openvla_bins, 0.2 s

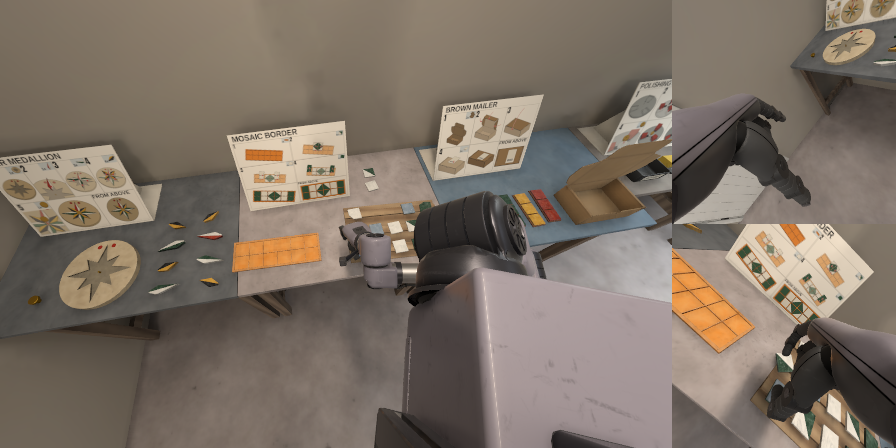R 47 73 806, -1 49 87, -33 -83 46, 27, tips 16 17 111, 23 75 110, 5 43 73, -11 40 65, -27 37 59. L -448 485 371, 0 48 88, 98 18 -10, 72, tips 15 12 123, 26 -105 125, 5 -44 74, -11 -40 66, -27 -38 60. Base. Head -78 61. Camera 848, 0 -48 -88

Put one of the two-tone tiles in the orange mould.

160 129 144 128 142 153 84 128 127 127 128 130 128 128 128 129 128 128 129 128 128 129 128 128 128 128 128 128 190 128 128 128 128 128 128 128 128 128 128 128 128 128 128 128 128 128 128 128 128
